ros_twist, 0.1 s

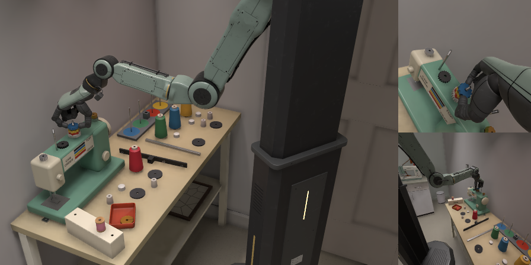R 489 486 253, 2 4 -100, 48 88 5, 18, tips 22 31 129, 23 82 130, 8 54 76, -14 51 68. Base. Camera -918 764 1102, 74 -41 -54, -48 -88 0

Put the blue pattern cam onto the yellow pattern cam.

twist: {linear: {x: 0.001, y: 0.001, z: -0.009}, angular: {x: 0.00, y: 0.00, z: 0.00}}
gripper: {position: 0.003}
thumb: {thumb_x: -0.005, thumb_y: -0.029, thumb_z: 0.007}
index: {index_x: -0.006, index_y: 0.029, index_z: 0.008}
middle: {middle_x: 0.000, middle_y: 0.000, middle_z: 0.000}
ring: {ring_x: 0.000, ring_y: 0.000, ring_z: 0.000}
cmd_vel: {linear: {x: 0.000, y: 0.000}, angular: {z: 0.00}}
